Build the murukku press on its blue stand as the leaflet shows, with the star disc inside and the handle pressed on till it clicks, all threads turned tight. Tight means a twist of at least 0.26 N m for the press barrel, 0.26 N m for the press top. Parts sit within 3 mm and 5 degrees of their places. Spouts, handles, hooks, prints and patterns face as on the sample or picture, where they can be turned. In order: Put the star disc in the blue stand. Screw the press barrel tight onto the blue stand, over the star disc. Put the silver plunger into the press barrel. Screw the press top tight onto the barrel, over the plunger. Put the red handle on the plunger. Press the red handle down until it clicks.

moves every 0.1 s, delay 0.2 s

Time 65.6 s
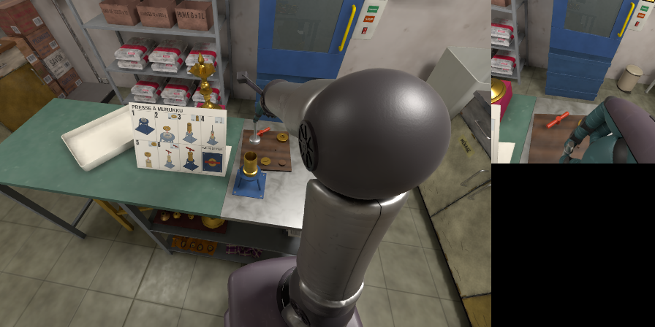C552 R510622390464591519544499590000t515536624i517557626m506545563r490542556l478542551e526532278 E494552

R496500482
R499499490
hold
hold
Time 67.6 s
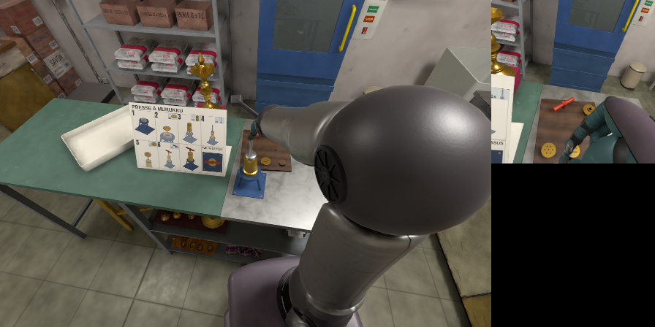C552 R507629379463591518543500590001t516535624i516557626m506545563r490543556l478542551e527531273 E494552

hold
R501506499
R501513499
R501522499
R501528499
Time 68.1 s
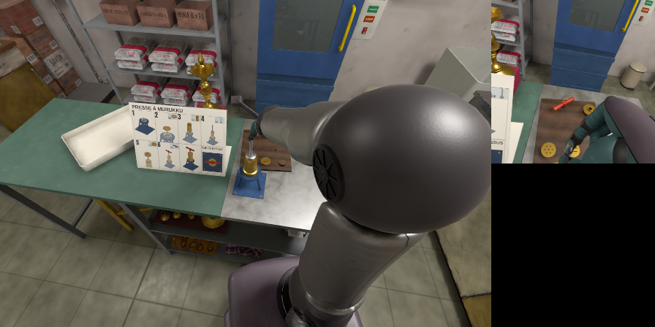C552 R507630379463591518543500590001t516535624i516557626m506545563r490543556l478542551e526531273 E494552

R501531498
R501532498
R501528499
R501524499
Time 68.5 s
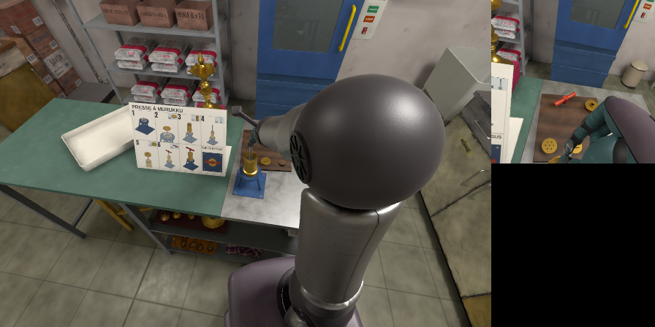C552 R507638379463591518543500590001t516535624i516557626m506545563r490543556l478542551e522532278 E494552

R501517499
R501511498
R502505498500500500500
hold
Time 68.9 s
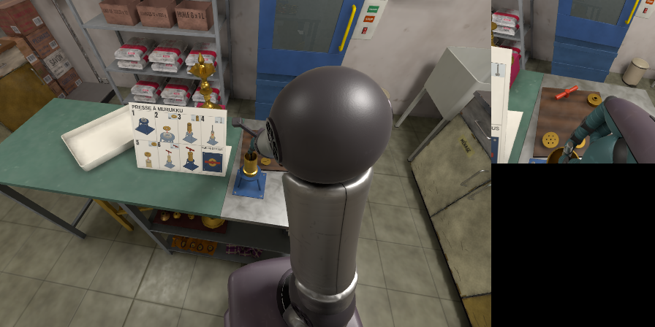C552 R507647378463591518543500590001t516535624i516557626m506545563r490543556l478542551e518535285 E494552

hold
hold
hold
Rt501505498i501495498
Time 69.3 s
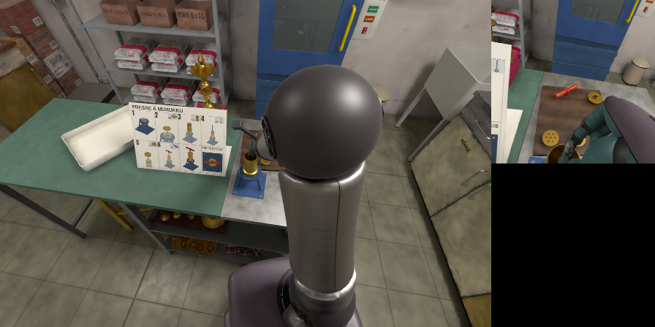C552 R507648378463591518543500590001t516535625i516557626m506545563r490543556l478542551e518535286 E494552

Rt499500500i500501500
R501498499t500498500i500502500
R502496499t500496500i499504500
R504492498t500490500i499511500m500500502r500499502l500499501
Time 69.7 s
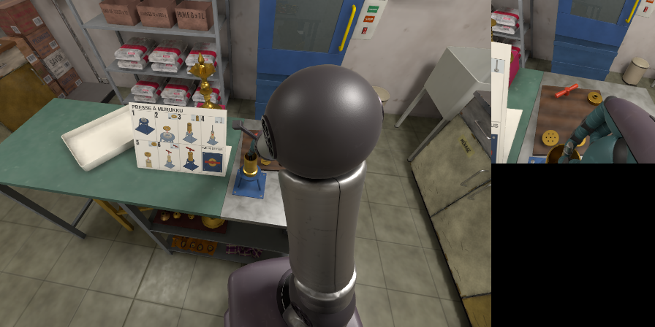C552 R507648378463591518543500590002t516534624i516557626m506545563r490543556l478542551e518535286 E494552

R507486497t500479499i499522499m500500504r500498504l500498504
R513477497501500499500t499472500i499529500m500499504r500499503l500499503
R519470502502500498500t500479500i500522500m500499507r500499506l501498504
R528473519504499495500m500499507l501499504
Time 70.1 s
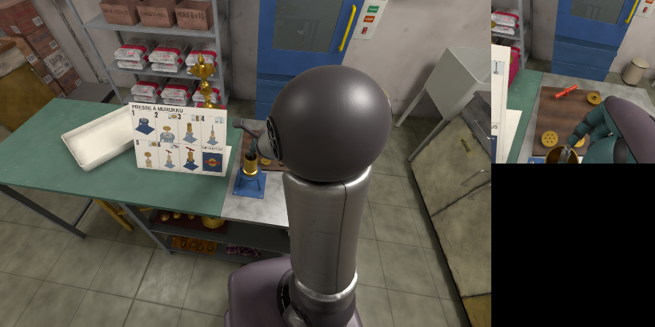C552 R508647378463591517543500590017t516524625i515568626m506545565r490542558l478541553e519534285 E494552

R536481539506499492500t500496500r500499505l501499504
R541494555509499488500m500500503r500500502
R542504564512500486500r500500502l500500502
R540514566513499484500m500500501
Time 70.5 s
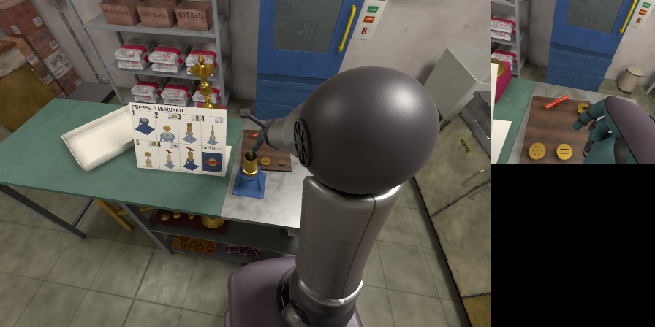C552 R515638383467592521542495590048t515504625i515590626m506544573r490541564l479539558e525533283 E494552

R539520566513499483500
R538527565511498484500e466543566
R536533564508498485500e474549567
R533540562505497487500e487552566
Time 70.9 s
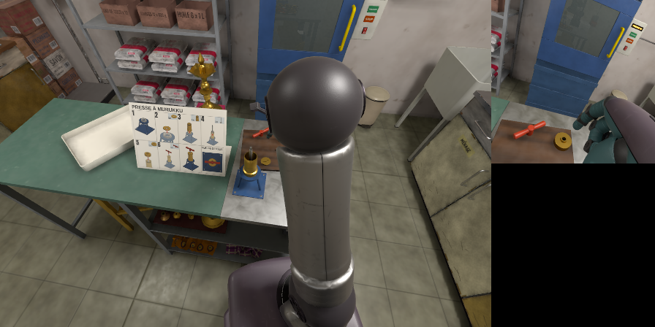C552 R529641404482593532539477589049t515503625i515590626m506544574r490541566l479539560e518540299 E494552

R531547559501496489500e501554564
R528555554498496492500
R524561549496496494500
R519566541496496495500
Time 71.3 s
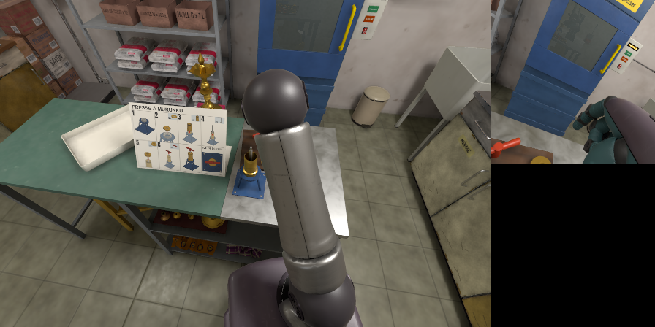C552 R540653425495593537532466589049t515503625i515590626m506544574r490541566l479539560e513555320 E494552

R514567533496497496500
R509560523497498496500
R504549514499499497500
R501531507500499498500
